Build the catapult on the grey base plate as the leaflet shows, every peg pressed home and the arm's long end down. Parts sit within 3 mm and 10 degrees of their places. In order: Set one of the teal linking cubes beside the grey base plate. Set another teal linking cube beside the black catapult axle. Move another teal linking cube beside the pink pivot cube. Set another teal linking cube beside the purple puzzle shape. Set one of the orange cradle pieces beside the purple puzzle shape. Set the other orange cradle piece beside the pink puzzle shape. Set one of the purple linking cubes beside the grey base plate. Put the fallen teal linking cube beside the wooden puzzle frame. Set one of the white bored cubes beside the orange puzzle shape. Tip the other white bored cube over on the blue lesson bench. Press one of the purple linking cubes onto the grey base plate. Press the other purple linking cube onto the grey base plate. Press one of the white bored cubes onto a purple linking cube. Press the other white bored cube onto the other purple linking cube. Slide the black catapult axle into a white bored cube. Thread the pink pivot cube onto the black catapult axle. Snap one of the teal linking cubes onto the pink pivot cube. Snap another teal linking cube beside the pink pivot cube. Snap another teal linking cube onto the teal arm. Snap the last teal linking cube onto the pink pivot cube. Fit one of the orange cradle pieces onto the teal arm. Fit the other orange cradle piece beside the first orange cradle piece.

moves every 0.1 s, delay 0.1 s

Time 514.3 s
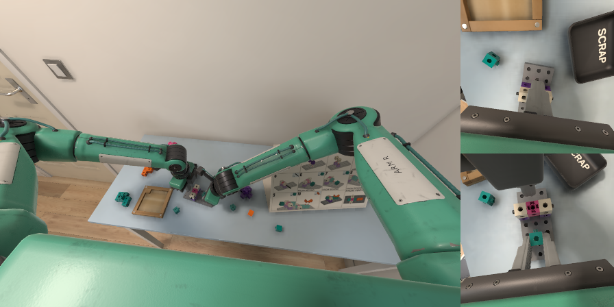C550 R472669331455587520532495595019e576572326 L454667335501600501532499595000e371571315 E506550

R492499502 L503516498e508507505
R494499501 L503511499
R497499501 L502506499
L501503498
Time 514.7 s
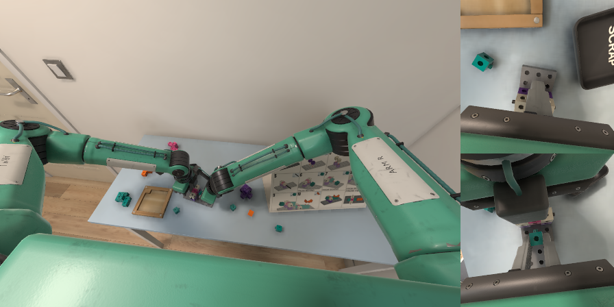C550 R469669332455587520532495595019e572572326 L455673335501600501532499595000e373574317 E506550

hold
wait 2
L500500499
L501501499499500501500
L502502499
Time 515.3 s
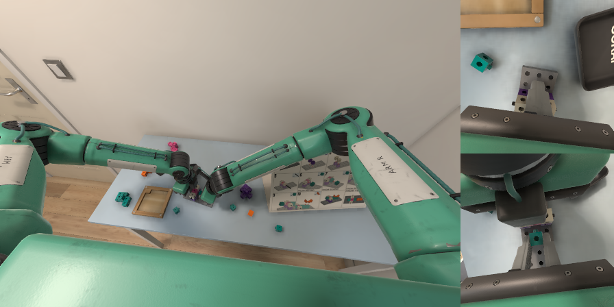C550 R469669332455587520532495595019e572572326 L455674334500600501532499595000e374575317 E506550

L503502499
L503502498
L502502498
L501502499
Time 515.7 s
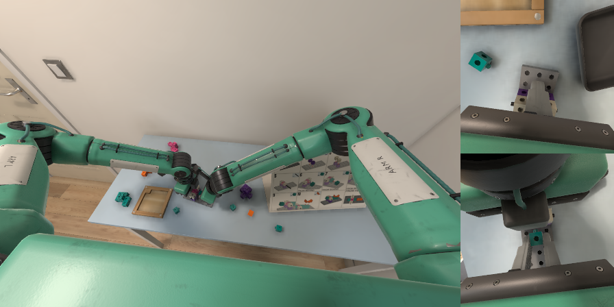C550 R469669332455587520532495595019e572572326 L455675334500600500532500595000e375576317 E506550

L500502499
L500502499
L500503499
L501499499
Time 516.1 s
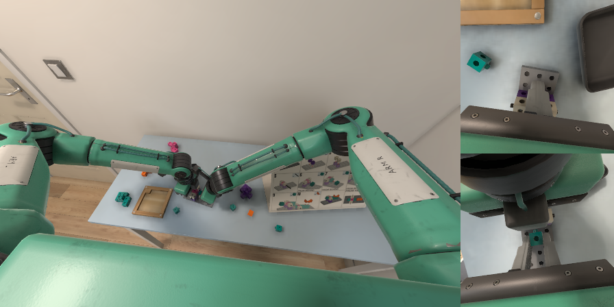C550 R469669332455587520532495595019e572572326 L455676334500600500532500595000e375576318 E506550

hold
hold
hold
hold
hold
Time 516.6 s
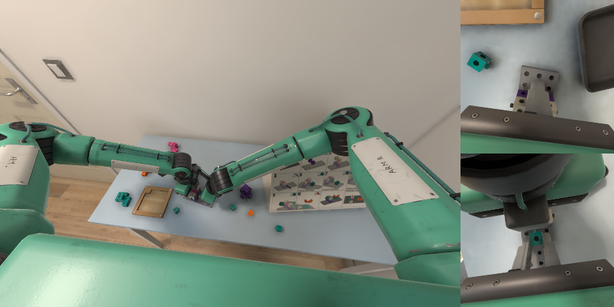C550 R469669332455587520532495595019e572572326 L455676334500600500532500595000e375576318 E506550

L500500499
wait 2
R499499499500500500507
R497500500501500501500
R497500500
R498499500
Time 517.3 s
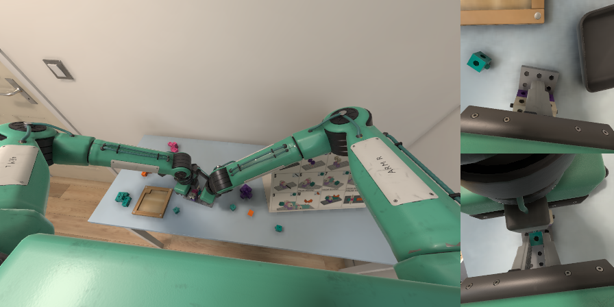C550 R468669332455587520532495595019e571573326 L455676334500600500532500595000e375576317 E506550

hold
hold
hold
R499499499
R498499500500501500500
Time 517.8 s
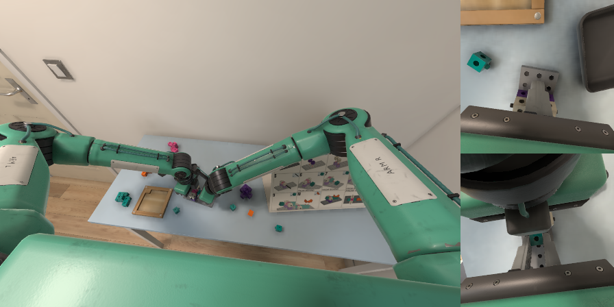C550 R467669333455587520532494595020e571573326 L455676334500600500532500595000e375576317 E506550

hold
R499500499
hold
R500500499
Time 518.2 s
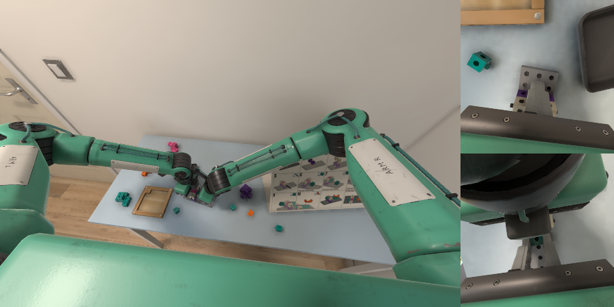C550 R466669333455587521533494594020e570573326 L455676334500600500532500595000e375576317 E506550

hold
hold
R500499499
hold
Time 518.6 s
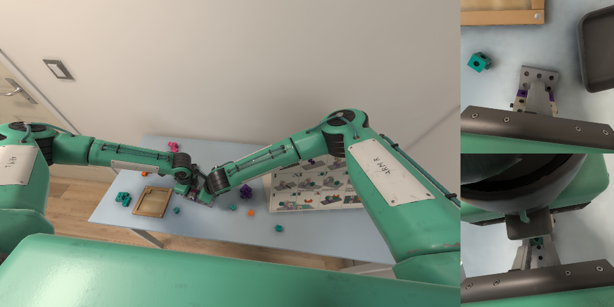C550 R466670333455587521533494594020e570574326 L455676334500600500532500595000e375576318 E506550

hold
R500499500501500501500
R500499500501500502500
R499499500
hold
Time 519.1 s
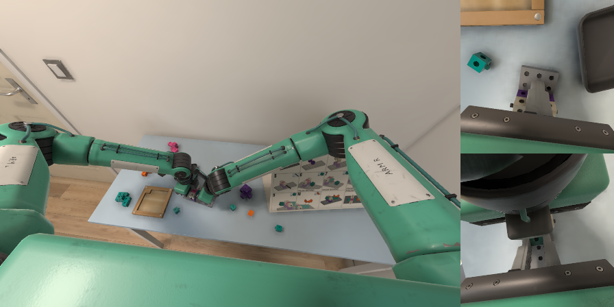C550 R466670333454586521533494594020e571574326 L455676334500600500532500595000e375576317 E506550

hold
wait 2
R499499500500500500505
R498499500
R497499500
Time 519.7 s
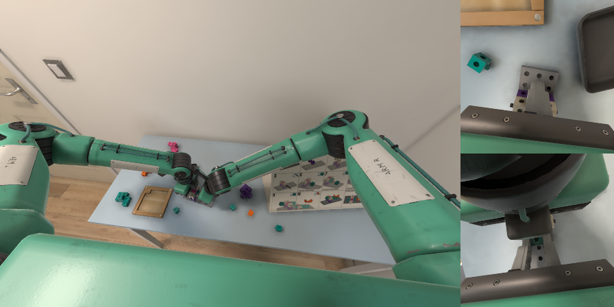C550 R466670333454586521532494594019e570574326 L455676335500600500532500595000e375576317 E506550

R497499500500501499500
R497499500
R496499501500500499500
hold
